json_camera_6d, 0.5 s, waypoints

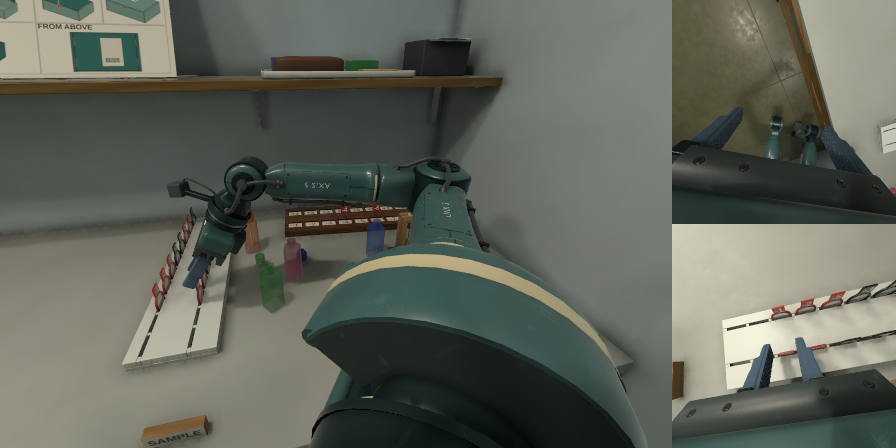R -256 89 516, -56 77 29, -23 -48 84, 32. L -518 165 32, 0 87 49, 39 -45 80, 110. Base. Head -67 29. Camera 407, 0 -87 -49
{"right": {"position": [-0.256, 0.089, 0.516], "rotation": [-0.794, -0.409, -0.450, -0.229, -0.485, 0.844], "gripper": 0.032}, "left": {"position": [-0.518, 0.165, 0.032], "rotation": [-0.920, -0.192, 0.342, 0.393, -0.449, 0.803], "gripper": 0.110}, "base": [0.000, 0.000, 0.000], "head": [-1.166, 0.509]}

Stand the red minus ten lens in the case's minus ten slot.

{"right": {"position": [-0.255, 0.104, 0.526], "rotation": [-0.795, -0.409, -0.449, -0.228, -0.484, 0.845], "gripper": 0.027}, "left": {"position": [-0.518, 0.165, 0.032], "rotation": [-0.920, -0.192, 0.343, 0.393, -0.449, 0.803], "gripper": 0.110}, "base": [0.000, 0.000, 0.000], "head": [-1.166, 0.509]}
